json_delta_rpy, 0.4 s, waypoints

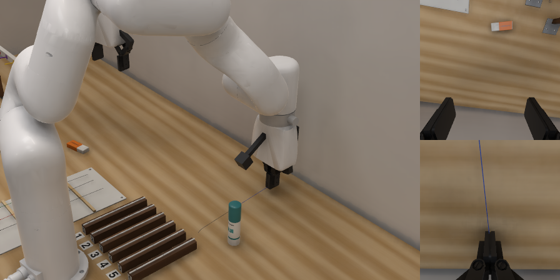R 539 -484 40, 0 -1 -100, 16 99 -1, 0. L 461 -40 223, 0 0 -100, 0 100 0, 89. Camera -327 -1059 752, 64 57 -51, 66 -75 0

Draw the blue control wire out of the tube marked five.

{"right": {"position": {"x": -0.2, "y": -0.5, "z": -6.9}, "rotation": {"roll": 0.5, "pitch": -0.1, "yaw": -10.9}}, "left": {"position": {"x": -0.1, "y": -0.1, "z": 0.0}}}
